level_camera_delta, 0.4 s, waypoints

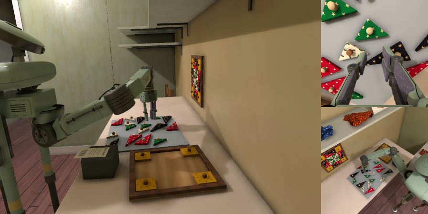R -74 349 1136, 0 100 -1, 78 0 62, 32. Base. Camera 426, -1 25 97, 100 4 0

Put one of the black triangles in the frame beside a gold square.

R439506654501480501500 B500500500
